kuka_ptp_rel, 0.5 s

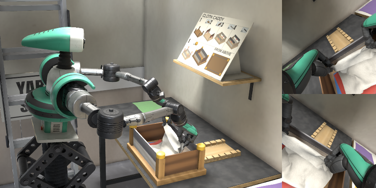R joints 88 82 -85 104 -99 56 -154, 509 -371 924, -12 12 -99, 99 1 -12, 0, tips 18 41 122, 24 47 125, 6 44 123, -10 43 56, -22 42 51. L joints 93 -8 -86 71 55 -83 81, 506 -198 954, -11 -8 -99, -99 1 11, 0, tips 14 -39 125, 24 -49 125, 7 -52 127, -10 -43 56, -22 -42 51. Torso joints 242. Base. Camera -215 -1569 1660, 37 87 -34, 92 -38 2

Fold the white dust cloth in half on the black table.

R: PTP_REL {A1 0.58, A2 -1.47, A3 0.40, A4 -1.81, A5 0.89, A6 1.56, A7 -1.00}
L: PTP_REL {A1 2.88, A2 -0.60, A3 -1.65, A4 -2.48, A5 4.62, A6 1.39, A7 -1.18}
